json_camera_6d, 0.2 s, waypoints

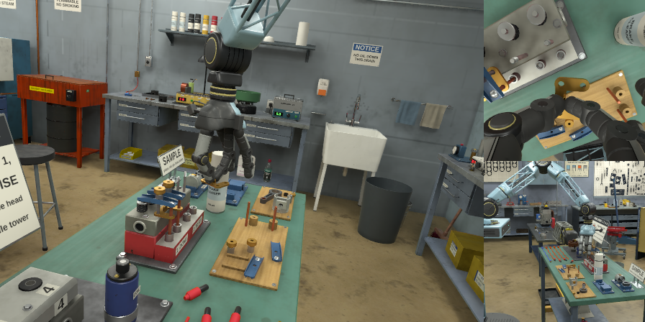R -67 30 834, -13 96 27, 64 -12 75, 0, tips 0 -11 175, 30 94 176, 0 9 177, -30 95 176. Camera 415, 12 -96 -27
{"arm": {"position": [-0.067, 0.030, 0.834], "rotation": [-0.753, -0.269, 0.600, 0.645, -0.122, 0.755], "gripper": 0.000, "thumb": [0.000, -0.011, 0.175], "index": [0.030, 0.094, 0.176], "middle": [0.000, 0.009, 0.177], "ring": [-0.030, 0.095, 0.176]}}

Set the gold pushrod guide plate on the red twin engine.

{"arm": {"position": [-0.085, 0.012, 0.830], "rotation": [-0.531, -0.301, 0.792, 0.836, -0.032, 0.548], "gripper": 0.000, "thumb": [0.000, 0.001, 0.170], "index": [0.030, 0.094, 0.176], "middle": [0.000, -0.010, 0.168], "ring": [-0.030, 0.095, 0.176]}}
